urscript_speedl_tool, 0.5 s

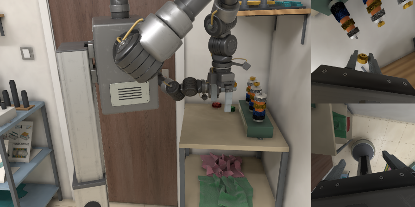R 218 372 975, 0 100 0, 20 0 -98, 110. L 358 424 1337, 100 -1 -5, 3 -70 71, 31. Base. Camera 670, -1 35 94, 100 4 0

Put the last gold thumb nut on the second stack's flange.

speedl(in_tool([0.000, 0.000, 0.000, 0.00, 0.00, 0.00]), a=5) # right
rq_move(0) # right
speedl(in_tool([-0.013, -0.022, 0.160, -0.24, 0.11, -1.26]), a=5) # left
rq_move(209) # left
set_base([0.000, 0.000, 0.000])
